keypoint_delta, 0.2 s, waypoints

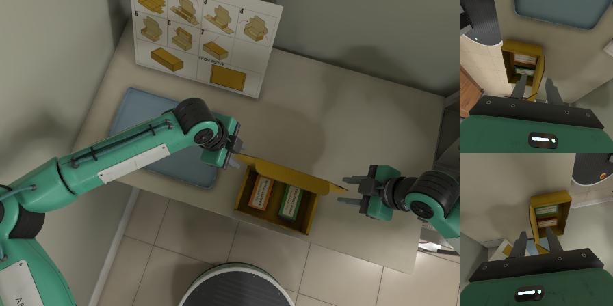R 288 777 81, -43 89 14, -31 0 -95, 41. L 24 779 168, 42 90 -13, 31 0 95, 40. Base. Camera 1798, 1 98 22, 100 -1 0

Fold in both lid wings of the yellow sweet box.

R500507501502499502501500502 L501507502502499499501499500 B500500500
